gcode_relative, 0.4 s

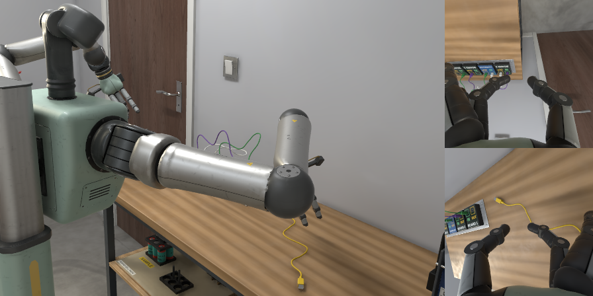R 548 -375 906, 52 21 -83, -33 -84 -42, 30, tips 0 -25 145, 23 102 129, 0 23 146, -23 103 129. L 529 359 1039, 41 -15 -90, 34 94 0, 29, tips 0 24 145, 23 -102 129, 0 -23 146, -23 -99 132. Base. Camera -530 -946 1427, 75 59 -30, 62 -78 4

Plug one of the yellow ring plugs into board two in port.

T1 G91 G1 X58.7 Y43.7 Z-18.7 A-18.6 B-6.1 C28.0 S30.4
T2 G91 G1 X0.2 Y0.3 Z-0.2 A0.0 B0.0 C0.0 S29.7
